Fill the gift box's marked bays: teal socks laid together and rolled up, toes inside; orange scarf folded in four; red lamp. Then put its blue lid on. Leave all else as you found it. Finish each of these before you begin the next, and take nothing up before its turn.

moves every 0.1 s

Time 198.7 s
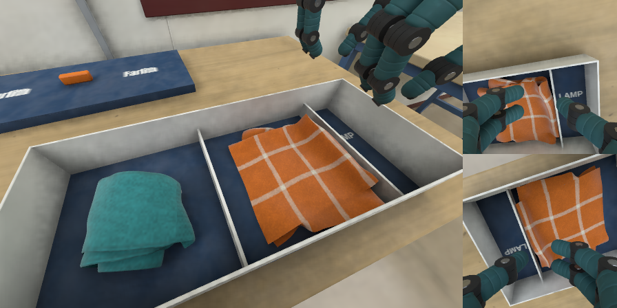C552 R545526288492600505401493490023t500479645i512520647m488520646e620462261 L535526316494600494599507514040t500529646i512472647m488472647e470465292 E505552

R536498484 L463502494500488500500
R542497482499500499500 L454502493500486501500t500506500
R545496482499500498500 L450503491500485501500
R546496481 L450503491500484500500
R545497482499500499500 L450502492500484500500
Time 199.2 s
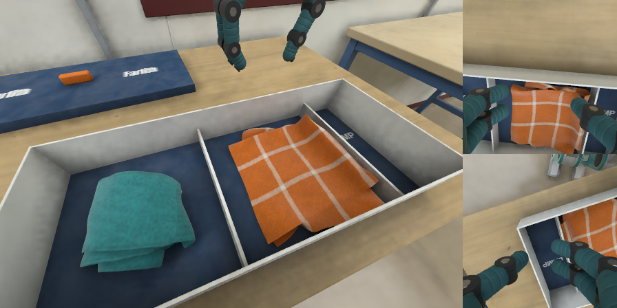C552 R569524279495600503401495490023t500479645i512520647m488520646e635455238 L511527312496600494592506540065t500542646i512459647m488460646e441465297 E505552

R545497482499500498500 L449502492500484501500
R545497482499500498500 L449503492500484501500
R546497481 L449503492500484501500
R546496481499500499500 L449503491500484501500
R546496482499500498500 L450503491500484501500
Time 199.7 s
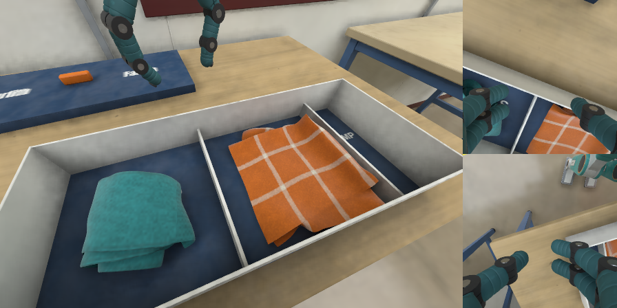C552 R592522270497600502401497490023t500479645i512520647m488520646e638442209 L485529308497600494577506564066t500542646i512459647m488459646e413465291 E505552

R545497483499500498500 L450503492500484501500
R540497484 L450503492500484501500
R534497486499500499500 L450503492500484500500
R524498491 L449503492500485500500
R514499495e498499491 L449503492500485501500
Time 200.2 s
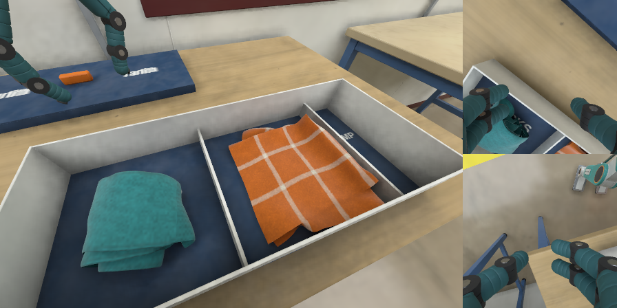C552 R614520261499600500401499490023t500479645i512520647m488520646e634433194 L457530303498600494554506584066t500542646i512459647m488459646e388462276 E505552

R506500498500500499500 L450503492500484501500
L450503492500484500500
L450502492501484500500
R500500500 L450503491500484501500
L449503491500484501500
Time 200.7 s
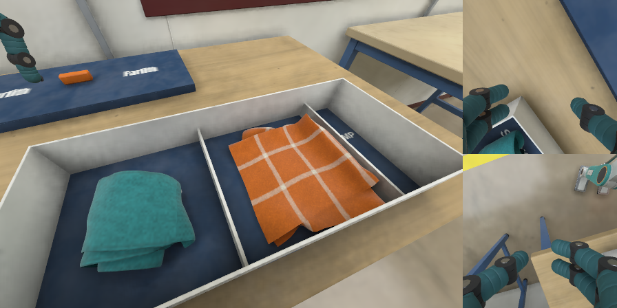C552 R616520260500600500401500490023t500479645i512520647m488520646e634433193 L426532297499600495522505597066t500542646i512459647m488459646e371455254 E505552

R500500500 L449503492501484501500
L450503492501484500500
L450503492500485500500
L449503492500485501500
L450503492501484501500
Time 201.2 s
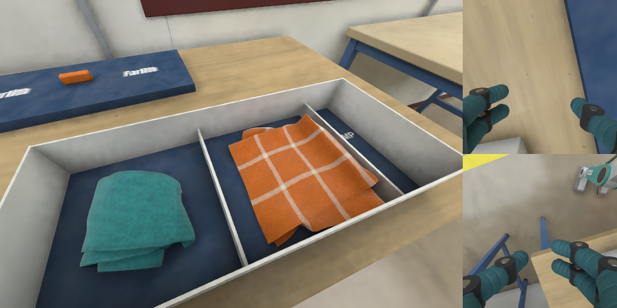C552 R616520260500600500401500490023t500479645i512520647m488520646e634433193 L401533293500600496495504600066t500542646i512459647m488459646e365446234 E505552

L450503492501484500500
L449503491500484500500
L450503491500484501500
L450503492501484501500
L450503492501484501500
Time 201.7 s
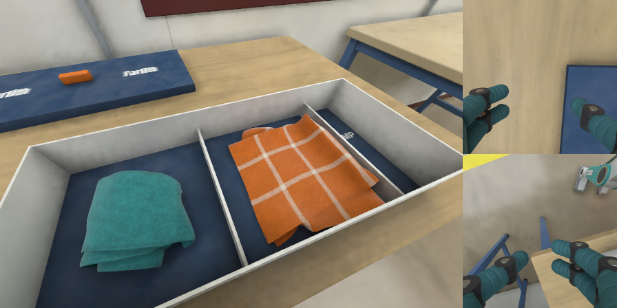C552 R616520260500600500401500490023t500479645i512520647m488520646e634433193 L370535287501600497462503592066t500542646i512459647m488459646e365440224 E505552

L450502492501484501500
L449503491500484500500
L449503491500485500500
L450504492501485501500
L450503492501484501500
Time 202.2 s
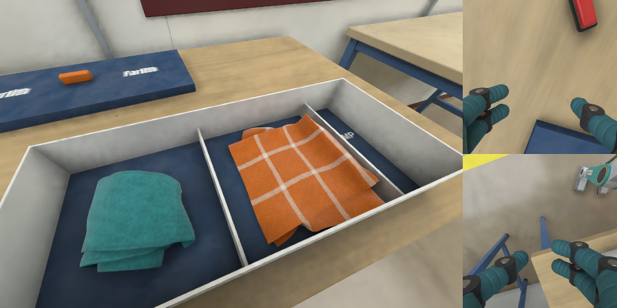C552 R616520260500600500401500490023t500479645i512520647m488520646e634433193 L341536283501600499436502577066t500542646i512459647m488459646e365441224 E505552

L450503491501484501500
L452503492501485501500
L459503493500487501500
L468502495500490501500
L479501497500493501500
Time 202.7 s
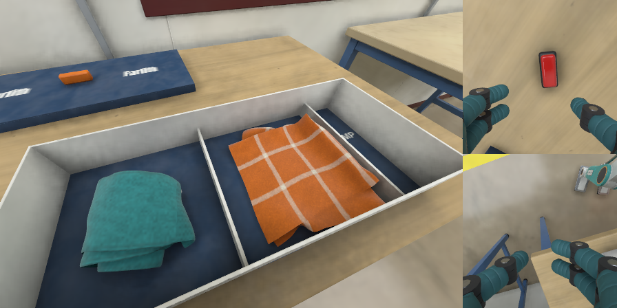C552 R616520260500600500401500490023t500479645i512520647m488520646e634433193 L317538278501600500418501557066t500542646i512459647m488459646e364448229 E505552

L488501498500496501500
L495501498
L498500499
hold
hold
hold
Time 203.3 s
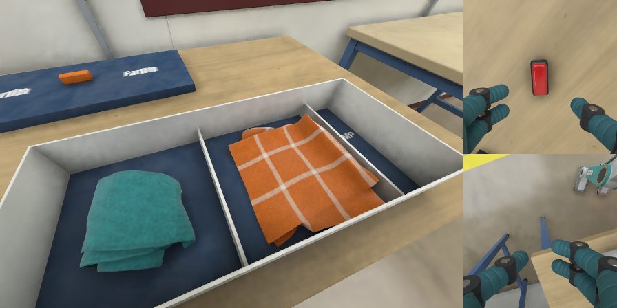C552 R616520260500600500401500490023t500479645i512520647m488520646e634433193 L314538278500600500416500555066t500542646i512459647m488459646e364450230 E505552

hold
hold
L500500499
hold
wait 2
L499508499500497500500t500495500i500505500m500505500
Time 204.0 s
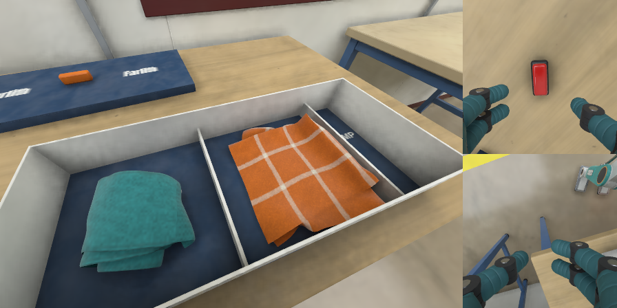C552 R616520260500600500401500490023t500479645i512520647m488520646e634433193 L314538278500600500416500554065t500542646i512459647m488459646e364450230 E505552

L499517498500495500500
L499524497500494500500t500495500i500505500m500505500
L498527497500493500500t500495500i500505500m500505500
L498527498500495500500t500495500i500505500m500505500
L500525499t500495500i500505500m500505500
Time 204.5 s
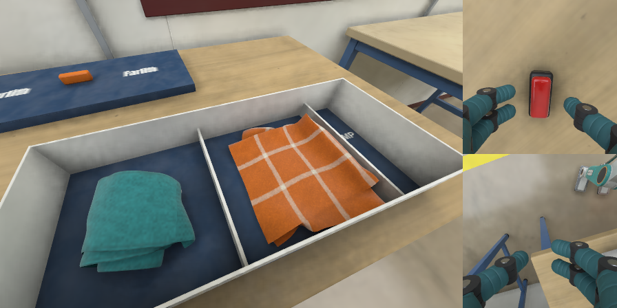C552 R616520260500600500401500490023t500479645i512520647m488520646e634433193 L313552276500600500411500545050t500534646i512467647m488467647e363457233 E505552

L500520500t500495500i500506500m500505500
L500515500t500494500i500506500m500505500
L500508500t500494500i500506500m500505500
Lt500494500i500506500m500505500
Lt500494500i500506500m500505500
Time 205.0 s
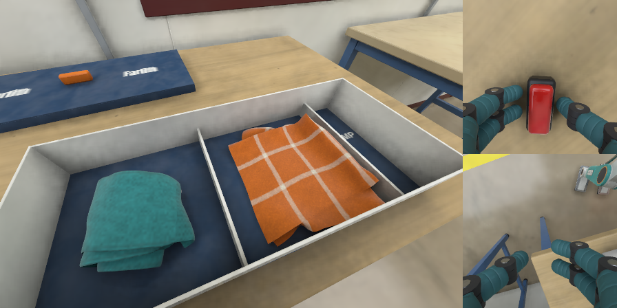C552 R616520260500600500401500490023t500479645i512520647m488520646e634433193 L313557276500600500411500545036t500526646i512474647m488474647e363462235 E505552

L500502500t500494500i500506500m500505500
Lt500494500i500506500m500505500
Lt500494500i500506500m500505500
Lt500499499i500506499m500505500
L501501500t500494498i500505498m500503499
L501494500t500485494i500511496m500509497
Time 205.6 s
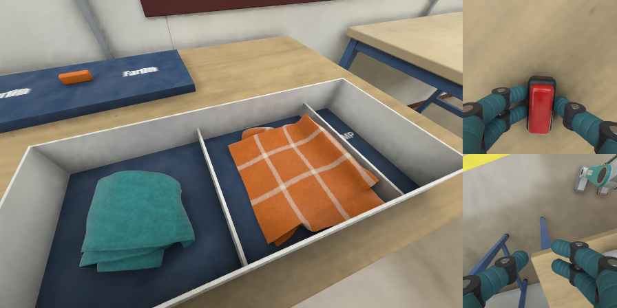C552 R616520260500600500401500490023t500479645i512520647m488520646e634433193 L313557276500600500411500545025t500522646i512480647m488480647e363462235 E505552

L500485500t500476490i500516494m500515494
L500475500t500475489i500518493m500517493
L500469500i500519493m500518493
L500468500
L500470501
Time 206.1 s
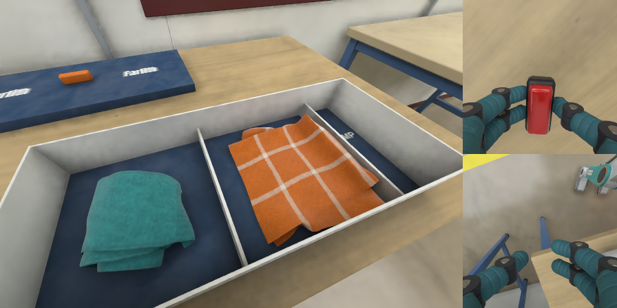C552 R616520260500600500401500490023t500479645i512520647m488520646e634433193 L313543276500600500411500545022t500520645i512481647m488480646e363453231 E505552

L500477500
L500484500
L500492500
hold
L500500500
hold
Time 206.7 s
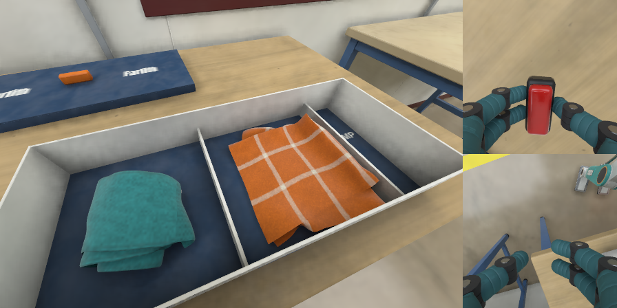C552 R616520260500600500401500490023t500479645i512520647m488520646e634433193 L313536276500600500411500545022t500520645i512481647m488480646e364449229 E505552

L501500500
L507499501500501500500
L515499501
L527497502500502500500
L537496503500503500500
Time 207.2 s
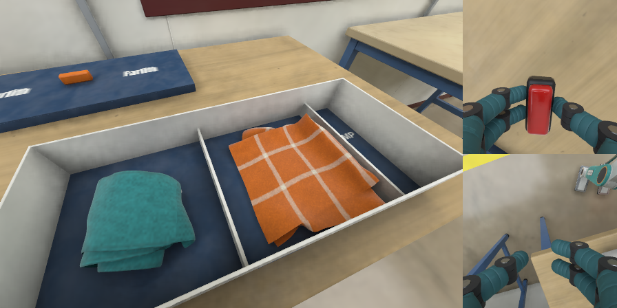C552 R616520260500600500401500490023t500479645i512520647m488520646e634433193 L322535277500600500412500548022t500519645i512481647m488480646e364445226 E505552

L544496504500504500500
L549496504500505499500
L551495504500505499500
L551495505500504500500
L550496505500504500500
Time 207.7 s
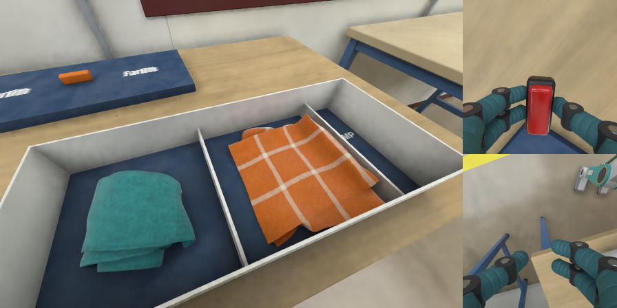C552 R616520260500600500401500490023t500479645i512520647m488520646e634433193 L350533280499600500416499555022t500519645i512481647m488480646e367435220 E505552

L550496504500505499500
L551496504500505499500e500499497
L551496504500504499500
L551495505500504499500
L550496504499504500500
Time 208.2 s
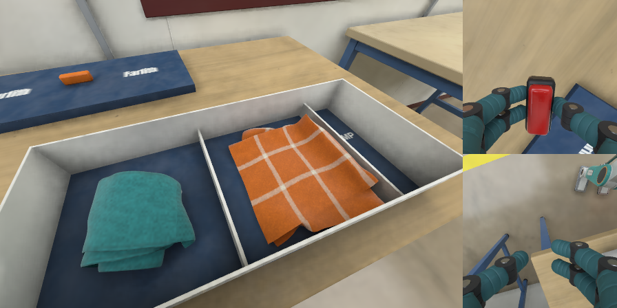C552 R616520260500600500401500490023t500479645i512520647m488520646e634433193 L378531282500600500421500562022t500519645i512481647m488480646e367434219 E505552

L551496505500505500500
L550497505500505499500
L550497504500504499500
L551497504500504500500
L551497504500505500500
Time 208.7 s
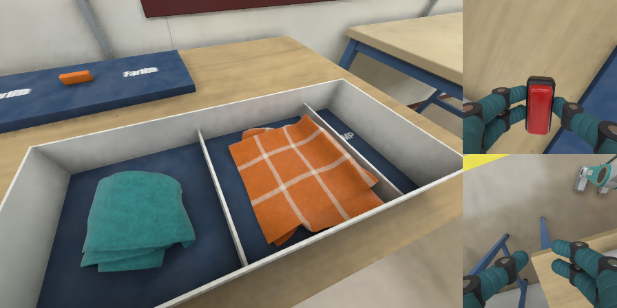C552 R616520260500600500401500490023t500479645i512520647m488520646e634433193 L403529285499600500426500568022t500519645i512481647m488480646e365442228 E505552

L550498505500505499500
L550498505500504499500
L551498504500504500500e509528543
L551499504500505500500e516527547
L551499505500505500500
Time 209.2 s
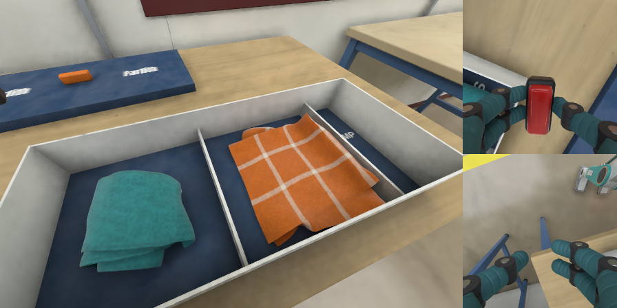C552 R616520260500600500401500490023t500479645i512520647m488520646e634433193 L435528287500600500433500575022t500519645i512481647m488480646e369457250 E505552

L550498504500504499500
L550500504499504499500
L551500504500505500500
L552500504500505500500
L551501504500505500500
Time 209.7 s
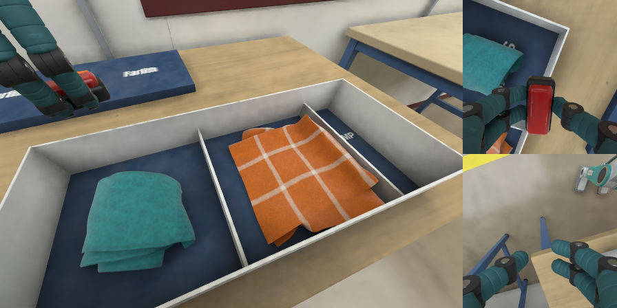C552 R616520260500600500401500490023t500479645i512520647m488520646e634433193 L463528290500600500440500580022t500519645i512481647m488480646e387471275 E505552

L550501504500505500500
L550501504500504499500
L550501504500504499500e549505526
L551501504500505500500
L551502504501505500500
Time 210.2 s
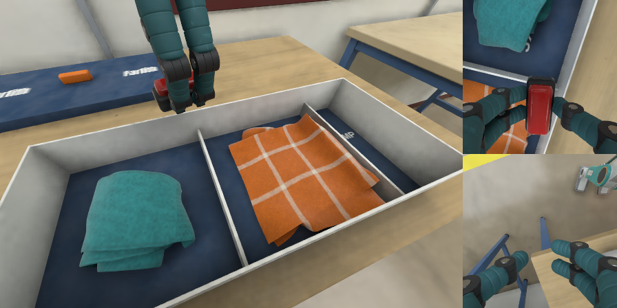C552 R616520260500600500401500490023t500479645i512520647m488520646e634433193 L491529292500600499448500585022t500519645i512481647m488480646e415475291 E505552

L551502504501504499500
L551502504500504499500
L550502504500505499500
L551502504500505500500
L551502504501505500500
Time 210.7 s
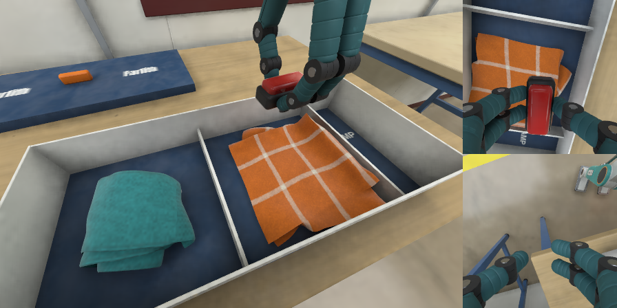C552 R616520260500600500401500490023t500479645i512520647m488520646e634433193 L520530295499600499455500589022t500519645i512481647m488480646e443476296 E505552

L551502504501505499500
L550502504500504499500
L550503504500504499500
L550504504501505499500
L546506503501504499500
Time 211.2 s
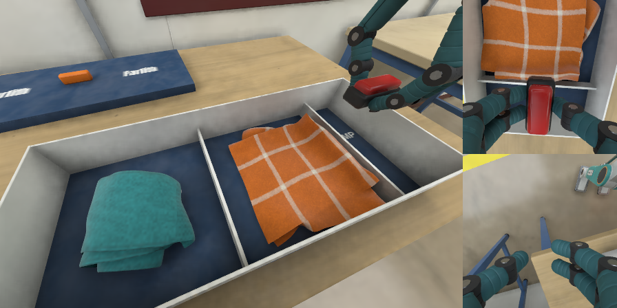C552 R616520260500600500401500490023t500479645i512520647m488520646e634433193 L548532297500600500464500593022t500519645i512481647m488480646e471474291 E505552

L532515502500503499500
L516525502
L510525504
L510520505
L509519503
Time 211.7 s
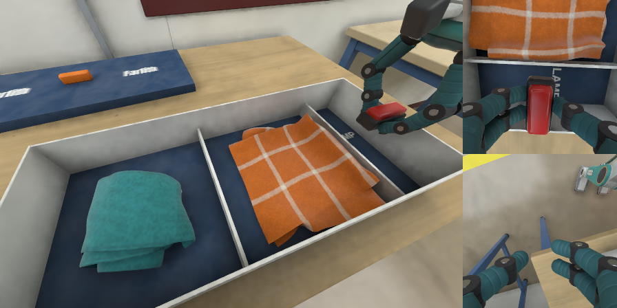C552 R616520260500600500401500490023t500479645i512520647m488520646e634433193 L557543299500600499465501594022t500519645i512481647m488480646e484478284 E505552

L507520502t500477490
L504520501
L500521500
L498521500501500500500
L498517499
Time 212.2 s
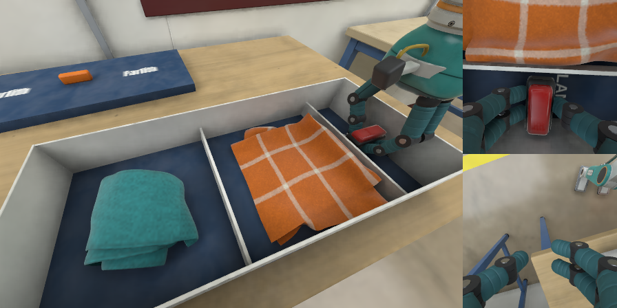C552 R616520260500600500401500490023t500479645i512520647m488520646e634433193 L558555299500600500465500594022t500520645i512481647m488480646e486484281 E505552

L498510499
hold
hold
hold
Lt500488496i500510497m500510497
L500499500t500501500i500501500m500501500
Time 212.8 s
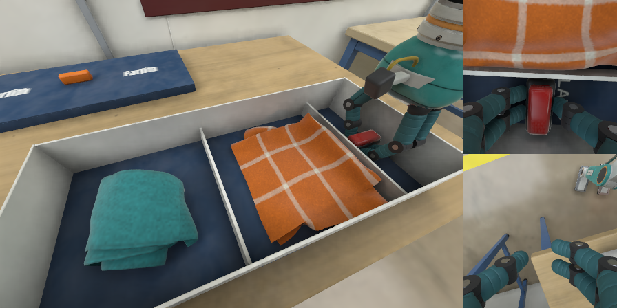C552 R616520260500600500401500490023t500479645i512520647m488520646e634433193 L557556299500600500465500594023t500520645i512480647m488480646e486485281 E505552

L500497500t500501500i500499500m500499500
L500494500t500502500i500497500m500497500
L500485500t500502500i500496500m500496500
L500475500t500507500i500492500m500492500
L499466500t500512500i500488500m500489500
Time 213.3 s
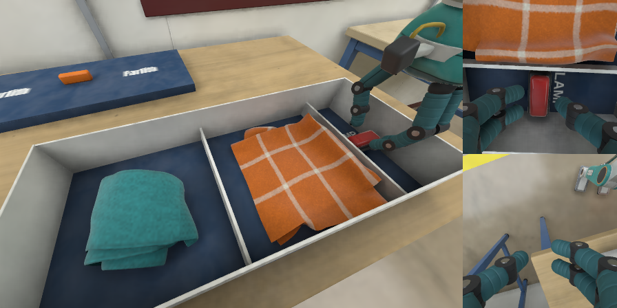C552 R616520260500600500401500490023t500479645i512520647m488520646e634433193 L557548299500600500465500594036t500527646i512474647m488473647e485482282 E505552

L497461501
L489460504
L478465507
L465477512
L456488515499499501500
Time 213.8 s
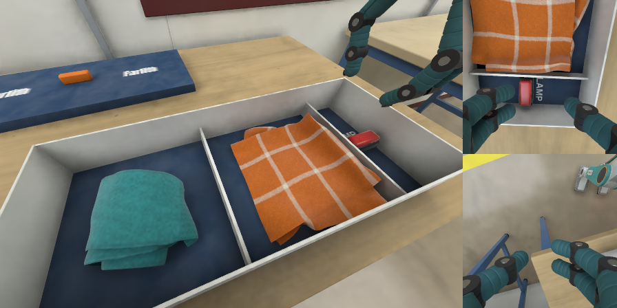C552 R616520260500600500401500490023t500479645i512520647m488520646e634433193 L545530303501600500465500594052t500535646i512466647m488466647e474472290 E505552

L452494517e455503515
L452495517
L452495517500500500500
L452495516
L452495516
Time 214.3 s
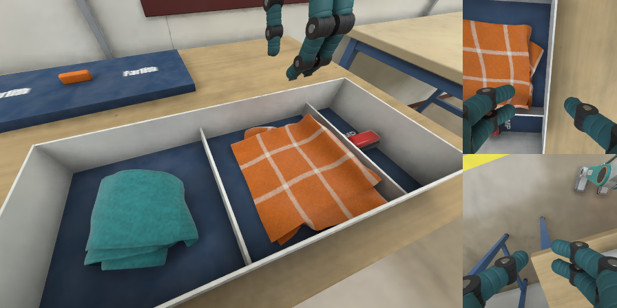C552 R616520260500600500401500490023t500479645i512520647m488520646e634433193 L521528311501600500464500593052t500535646i512466647m488466647e448473296 E505552

L451496517
L451496517
L451497517499499501500
L452498517
L452499517500499500500
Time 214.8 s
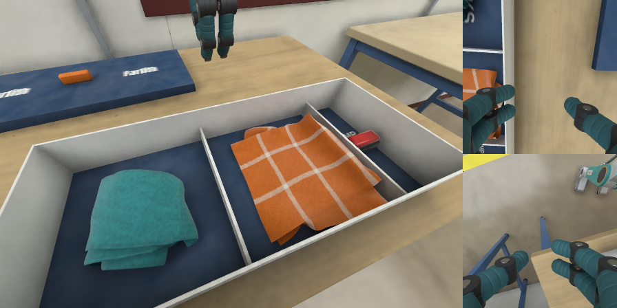C552 R616520260500600500401500490023t500479645i512520647m488520646e634433193 L491525321500600500464500593052t500535646i512466647m488466647e424471294 E505552

L452499516
L452500516
L451501517
L451501517
L452502517
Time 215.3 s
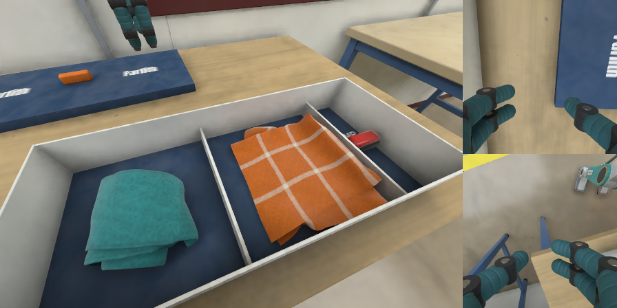C552 R616520260500600500401500490023t500479645i512520647m488520646e634433193 L464526330500600500463500593052t500535646i512466647m488466647e405470287 E505552

L452503517500499500500
L451503517
L451503517
L452504517
L452505517
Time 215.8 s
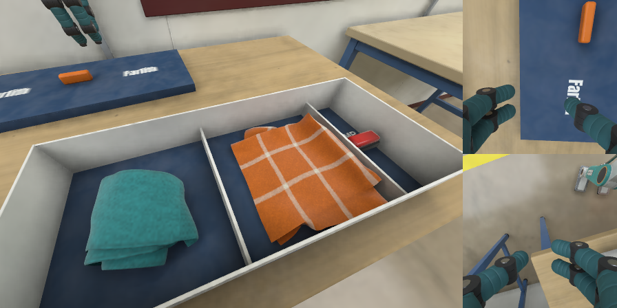C552 R616520260500600500401500490023t500479645i512520647m488520646e634433193 L436528340501600500462501593052t500535646i512466647m488466647e393469280 E505552

L452505516
L452504516
L457503515501499501500
L465503512
L475503508
